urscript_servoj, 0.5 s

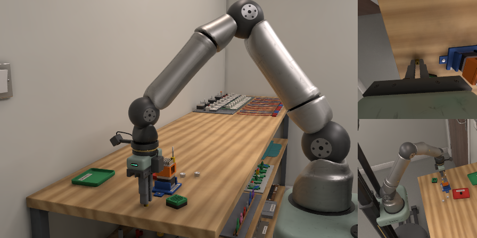R joints 10 31 41 114 -28 46 48, 462 179 23, 0 0 -100, -1 -100 0, 11. Torso joints 432. Camera 59 998 414, 35 -92 -20, -93 -36 0
servoj([0.1785, 0.5371, 0.7216, 1.9917, -0.4970, 0.7963, 0.8460])
rq_move(230)
set_torso([0.432])

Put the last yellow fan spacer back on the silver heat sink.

servoj([0.2417, 0.4783, 0.7765, 1.9714, -0.4403, 0.8678, 0.7859])
rq_move(255)
